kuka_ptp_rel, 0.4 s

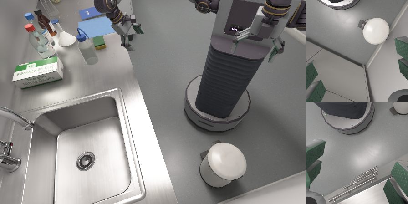R joints -17 131 2 85 -32 97 -90, 465 -493 1004, -31 30 -90, 94 -1 -33, 100. L joints 130 26 -101 89 -54 98 -118, 506 46 1123, 0 0 -100, 0 100 0, 112. Torso joints 195. Camera 1086 -17 1529, -48 -32 -82, -47 88 -6

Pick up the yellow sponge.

R: PTP_REL {A1 6.45, A2 -1.93, A3 -8.90, A4 -3.31, A5 -2.83, A6 -3.90, A7 6.64}
L: PTP_REL {A1 0.02, A2 -0.06, A3 0.02, A4 -0.12, A5 0.03, A6 0.07, A7 -0.04}
